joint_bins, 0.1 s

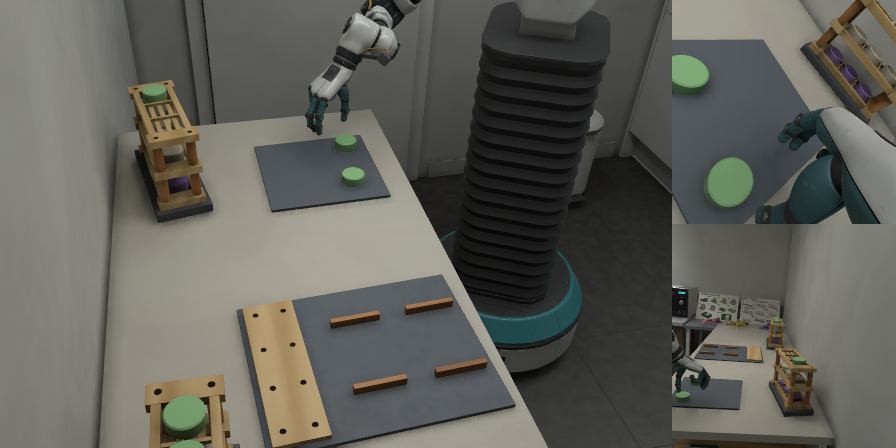R joints -5 51 114 24 -75 50, 428 -461 70, 0 0 -100, 87 -50 0, 71, tips 15 4 125, 24 90 126, 6 90 126, -10 41 65, -22 39 60. Torso joints 401. Base. Camera 1848 -2 912, -76 -24 -61, -30 95 1

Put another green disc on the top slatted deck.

129 121 129 122 125 125 190 128 128 128 128 128 128 128 128 128 128 128 128 128 128 128 128 128 128 128
